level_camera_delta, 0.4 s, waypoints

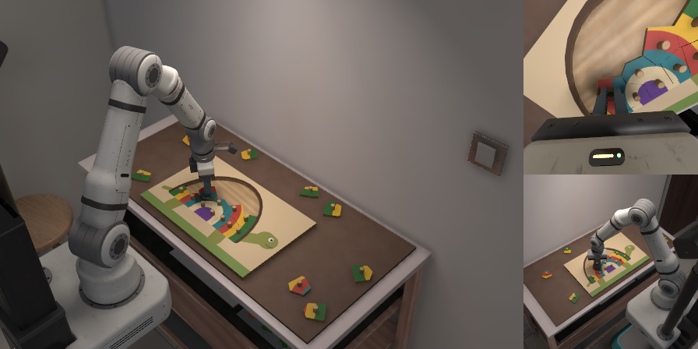R -201 1216 1405, 0 100 0, 16 0 -99, 11. Base. Camera 2068, -2 64 77, 100 3 0

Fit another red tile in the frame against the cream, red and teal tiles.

R499511499500500500489 B500500500
